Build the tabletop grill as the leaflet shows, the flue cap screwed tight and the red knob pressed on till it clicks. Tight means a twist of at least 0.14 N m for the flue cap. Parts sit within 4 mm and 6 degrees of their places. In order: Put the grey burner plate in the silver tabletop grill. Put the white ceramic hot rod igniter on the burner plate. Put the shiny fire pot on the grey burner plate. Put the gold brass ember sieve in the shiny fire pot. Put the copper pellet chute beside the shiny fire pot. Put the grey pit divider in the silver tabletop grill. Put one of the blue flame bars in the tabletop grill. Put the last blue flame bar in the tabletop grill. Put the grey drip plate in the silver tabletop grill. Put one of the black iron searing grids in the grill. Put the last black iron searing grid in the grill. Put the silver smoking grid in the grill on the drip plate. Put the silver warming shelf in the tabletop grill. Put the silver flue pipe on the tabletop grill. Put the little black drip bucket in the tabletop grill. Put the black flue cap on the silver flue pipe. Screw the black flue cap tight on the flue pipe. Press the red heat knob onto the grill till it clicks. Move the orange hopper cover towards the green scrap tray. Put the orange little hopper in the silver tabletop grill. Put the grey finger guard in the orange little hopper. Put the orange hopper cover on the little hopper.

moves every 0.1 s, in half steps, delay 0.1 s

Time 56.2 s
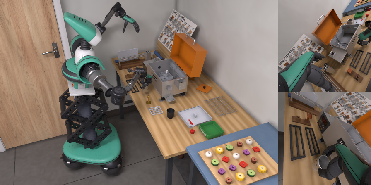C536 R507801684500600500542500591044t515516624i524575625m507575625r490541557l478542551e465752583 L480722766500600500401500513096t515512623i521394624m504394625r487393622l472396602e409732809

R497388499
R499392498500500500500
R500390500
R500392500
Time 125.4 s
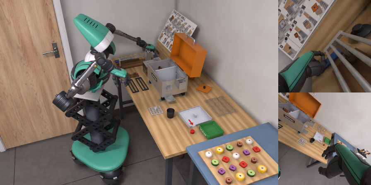C536 R474724572500600500597500523034t515522625i524571625m507571625r490540566l479539559e392732545 L528814841511597523404517477000t532422594i528391622m505460564r490462558l478462554e431730797

L523456492476494510500
L525458491471494513500
L521464493474494511500
L515474494481494508500
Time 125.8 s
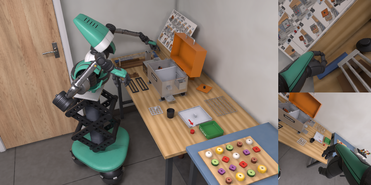C536 R474724572500600500597500523034t515522625i524571625m507571625r490540566l479539559e392732545 L532805839503600506404504471000t532422594i528391622m505460564r490462558l478462554e435733797

L505486497489496506500
L502494499
L500498500500500500500
hold
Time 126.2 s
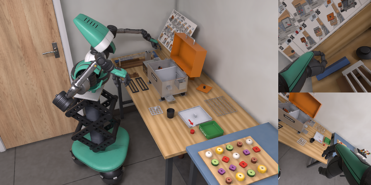C536 R474724572500600500597500523034t515522625i524571625m507571625r490540566l479539559e392732545 L533803838499600499405499469000t532422594i528391622m505460564r490462558l478462554e436735797

hold
hold
Lt500502502
Lt499516515i499501500m500502512r500500501
Lt494547531i497502502m500490541l500500501
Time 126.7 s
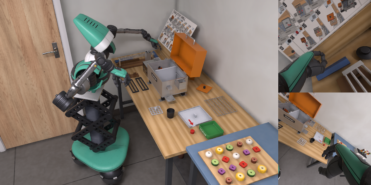C536 R474724572500600500597500523034t515522625i524571625m507571625r490540566l479539559e392732545 L533803839500600500405500469000t532425598i528391622m505461566r490463559l478462554e436734797

Lt488574528i496503502m500459557r500499505
Lt487567515m501435546l500499504
Lt488548500m501444521l501499503
Lt493525496m500469503
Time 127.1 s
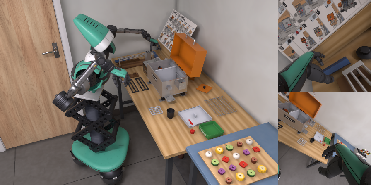C536 R474724572500600500597500523034t515522625i524571625m507571625r490540566l479539559e392732545 L533803839500600500405500469086t519501626i524394624m506405626r490462563l478462557e436734797

Lt496512497m500489499r500499501l501500501
Lr500499501l500500501
Lt501495501i497503501m498510501r500498502
Lt501495501i498509503m497510501r500499502
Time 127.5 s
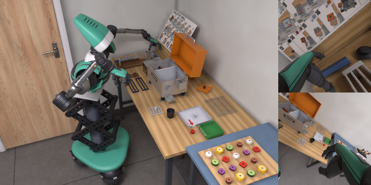C536 R474724572500600500597500523034t515522625i524571625m507571625r490540566l479539559e392732545 L533803839500600500405500469096t515512623i524394624m506394625r490461564l479462558e436734797

Lt501495501i500509503m497510501
Lt501493500i501510502m499508500
Lt501493500i501510502m500508500
Lt501494500i500510502m500507501
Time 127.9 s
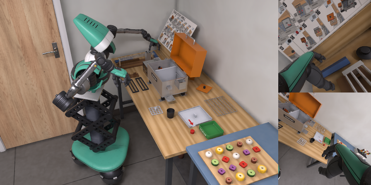C536 R474724572500600500597500523034t515522625i524571625m507571625r490540566l479539559e392732545 L533803839500600500405500469078t517502624i523407628m503409626r490460566l478462559e436734797

Lt500497500i499510501m500506501
Li499510501m500506501
Li499510500m500507500
Li499510500m500507500
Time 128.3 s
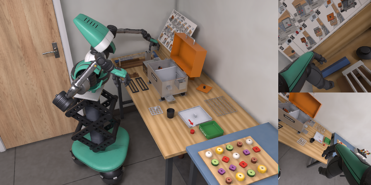C536 R474724572500600500597500523034t515522625i524571625m507571625r490540566l479539559e392732545 L533803839500600500405500469067t517499624i522418629m503416627r490460566l478462559e436734797

Li499510500m500507500
Li499509499m500507500
Li500505499m500507500
L505502502i500504499m501512499
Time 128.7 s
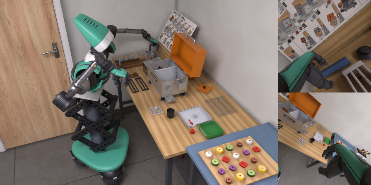C536 R474724572500600500597500523034t515522625i524571625m507571625r490540566l479539559e392732545 L533803839500600500405500469056t517499624i521431629m503425627r490460566l478462559e436734797

L516510505500502500500i500505498m501512498
L528518510500506500500i500506498m501510498
L541528514500508500500i500505498m500505499
L539538514502506499500i500503499
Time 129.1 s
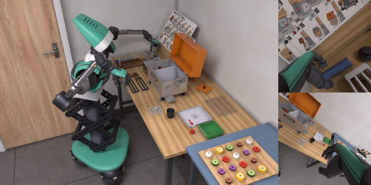C536 R474724572500600500597500523034t515522625i524571625m507571625r490540566l479539559e392732545 L537805840500600500404500472046t517499624i521437626m504438625r490460566l478462559e440738796

L524546508
L506544503
L501540502
L500536500500500500500m500496501
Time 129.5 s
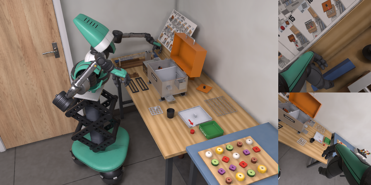C536 R474724572500600500597500523034t515522625i524571625m507571625r490540566l479539559e392732545 L541815841500600500404500474044t517499624i521439626m504440625r490460566l478462559e449746794

L501528502m500496501
L502518499m500494501
L502508499
Lm499494501
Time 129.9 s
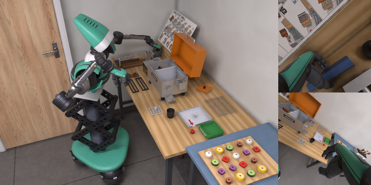C536 R474724572500600500597500523034t515522625i524571625m507571625r490540566l479539559e392732545 L541819842501600500404501473045t517499624i521439626m504439625r490460566l478462559e449748793

L503502501
hold
Lm499496500
Lt502483500i499515494m500498500
Lt503481500m501514492
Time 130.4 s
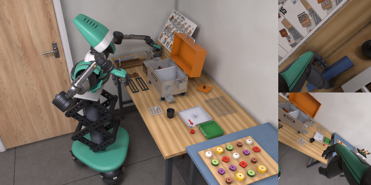C536 R474724571500600500597500523034t515522625i524571625m507571625r490540566l479539559e392732545 L541819841501600501404501474040t518496625i521442625m504439625r490460566l478462559e449748793

Lt502484500i499514494m501514492
Lt502477498i499515493m501514492
Lt502471497i499514493m501513491
Li500514493m501513491
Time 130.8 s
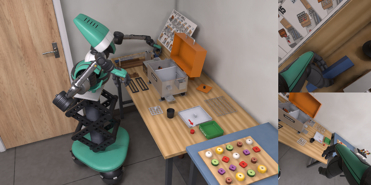C536 R474724572500600500597500523034t515522625i524571625m507571625r490540566l479539559e392732545 L542819842500600500404500474030t519493625i520448622m505448620r490460566l478462559e450748793

Lm501513491
Lt500471497m501512491
Lt498470497
hold
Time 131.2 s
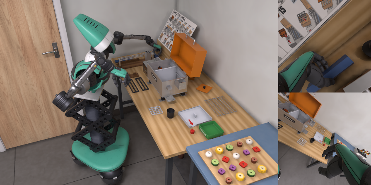C536 R474724572500600500597500523034t515522625i524571625m507571625r490540566l479539559e392732545 L541819842500600500404500474029t522494625i524449622m505450618r490460566l478462559e450748793

hold
L500486500
L500474500
L500476500
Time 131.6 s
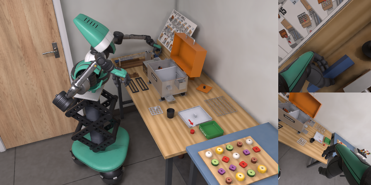C536 R474724572500600500597500523034t515522625i524571625m507571625r490540566l479539559e392732545 L541818842500600500404500474030t521495625i524449622m506450618r490460566l478462559e450748793

L500488500
L500496500
hold
hold
hold
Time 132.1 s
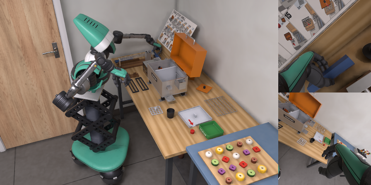C536 R474724572500600500597500523034t515522625i524571625m507571625r490540566l479539559e392732545 L542816842500600500404500474030t521495625i524450622m506450618r490460566l478462559e449746794

L500476500
L500448500
L500416500
L499396498
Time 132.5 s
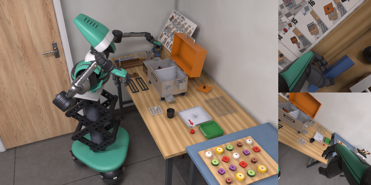C536 R474724572500600500597500523034t515522625i524571625m507571625r490540566l479539559e392732545 L542806842500600500404500474030t521495625i524450622m506450618r490460566l478462559e447743795

L499384498
L499386498498500501500
L499392494
L498402483498502501500
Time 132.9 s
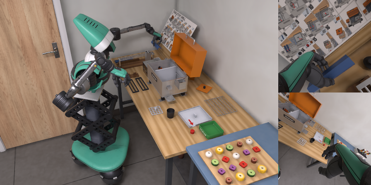C536 R474724572500600500597500523034t515522625i524571625m507571625r490540566l479539559e392732545 L541786841500600500404500473030t521495625i524450622m506450618r490460566l478462559e445739795

L496418466500508500500
L492434450501514502500
L486456431499524503500
L484472414500532504500e463488508
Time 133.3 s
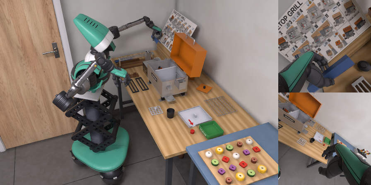C536 R474724572500600500597500523034t515522625i524571625m507571625r490540566l479539559e392732545 L540769831500600501401500483030t521495625i524450622m506450618r490460566l478462559e440735796

L482488397500536504500
L482496388500536504500
L481502386498536505500
L480502384498538505500
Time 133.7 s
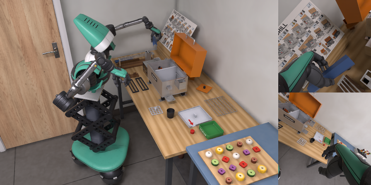C536 R474724572500600500597500523034t515522625i524571625m507571625r490540566l479539559e392732545 L536767812497600503400497505030t521495625i524450622m506450618r490460566l478462559e434733797

L480500384498538505500
L481500386500536504500
L483500387500536504500
L487500389498536505500
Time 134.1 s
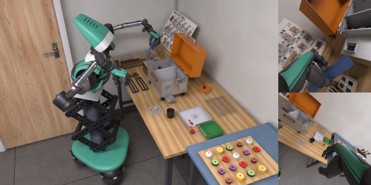C536 R474724572500600500597500523034t515522625i524571625m507571625r490540566l479539559e392732545 L532767789495600505405494530030t521495625i524450622m506450618r490460566l478462559e429731797

L495500392497538504500
L502500397499538503500
L510502402502538504500
L514500407504540503500
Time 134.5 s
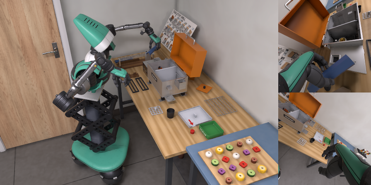C536 R474724572500600500597500523034t515522625i524571625m507571625r490540566l479539559e392732545 L531767767494600507417491555030t521495625i524450622m506450618r490460566l478462559e434733797

L518500409504540503500
L521498412504540503500
L524500413502538504500e580526476
L525500414503538501500
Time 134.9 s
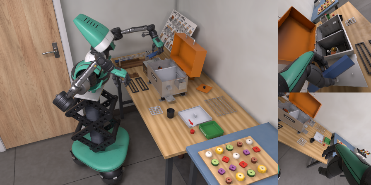C536 R474724572500600500597500523034t515522625i524571625m507571625r490540566l479539559e392732545 L535767749495599511436488576030t521495625i524450622m506450618r490460566l478462559e448739794

L525500414503538501500
L522504416504540503500
L522508421504540503500
L520514431503536501500
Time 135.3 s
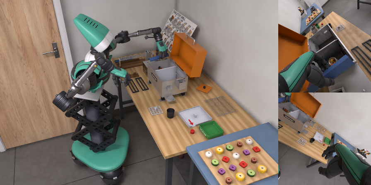C536 R474724572500600500597500523034t515522625i524571625m507571625r490540566l479539559e392732545 L540768731497599515460485590030t521495625i524450622m506450618r490460566l478462559e464743787

L513520452502522499500
L507522474
L501514488
L500504496500500500500
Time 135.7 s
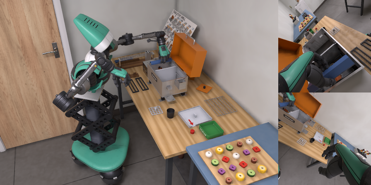C536 R474724572500600500597500523034t515522625i524571625m507571625r490540566l479539559e392732545 L543772722499599517472484595030t521495625i524450622m506450618r490460566l478462559e473746781

hold
hold
hold
hold
hold
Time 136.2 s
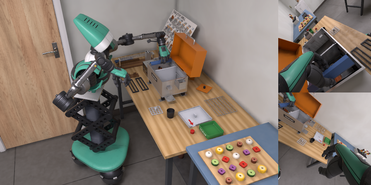C536 R474724572500600500597500523034t515522625i524571625m507571625r490540566l479539559e392732545 L543772722499599517472484595030t521495625i524450622m506450618r490460566l478462559e473747781

L501510502502500499500
L501522502504498498500
L501530502
L500530500502500499500
L498530501
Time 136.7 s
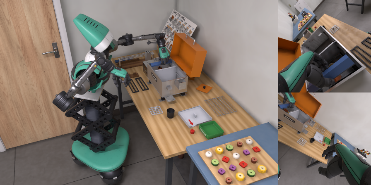C536 R474724572500600500597500523034t515522625i524571625m507571625r490540566l479539559e392732545 L543776722500598518471483594030t521495625i524450622m506450618r490460566l478462559e473748781

L498528501
L500516500
hold
hold
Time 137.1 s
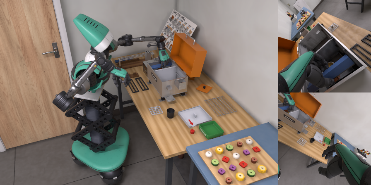C536 R474724572500600500597500523034t515522625i524571625m507571625r490540566l479539559e392732545 L543782723500598518472482594030t521495625i524450622m506450618r490460566l478462559e472749782

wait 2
L497502499503500501500
L497506499504500503500
L500510500504500503500
L500512500505500502500
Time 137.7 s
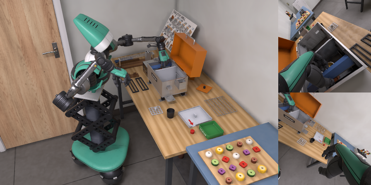C536 R474724572500600500597500523034t515522625i524571625m507571625r490540566l479539559e392732545 L543783722499598520472481594030t521495625i524450622m506450618r490460566l478462559e472749781

L500512500
L501508497500500500500
L501504497492500497500
L500500500486500494500e481498515
